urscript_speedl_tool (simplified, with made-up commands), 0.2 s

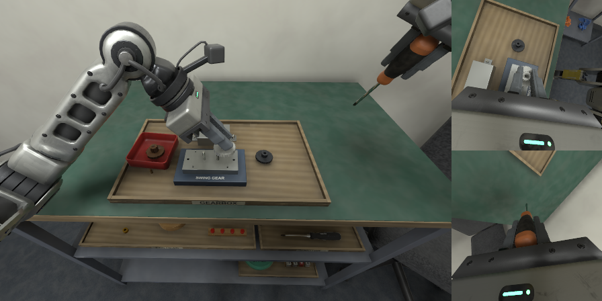R 299 138 336, 9 87 49, -69 -30 66, 29. L -1 262 280, 60 80 3, 5 0 -100, 16. Base. Head 3 46. Camera 377, 0 72 69, 100 0 0

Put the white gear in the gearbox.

right: speedl(in_tool([0.000, 0.000, 0.000, 0.00, 0.00, 0.00]), a=5)
right: rq_move(211)
left: speedl(in_tool([-0.141, -0.045, -0.094, -0.14, -0.03, 0.20]), a=5)
left: rq_move(255)
set_base([0.000, 0.000, 0.00])
set_head([0.00, 0.00])
